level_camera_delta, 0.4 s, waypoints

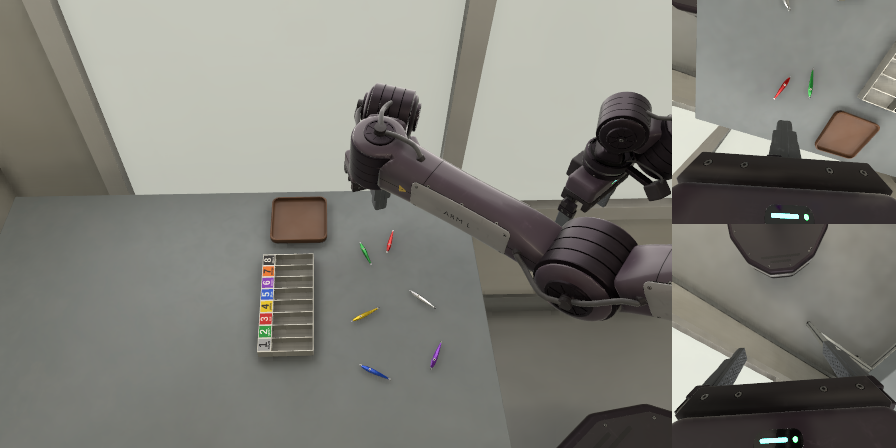R 396 803 654, 0 100 0, -76 0 -64, 110. L 61 764 659, -3 99 10, -96 0 -28, 0. Camera 827, -1 78 62, 100 1 0

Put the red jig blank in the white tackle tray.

R500500500 L502502490498452499515
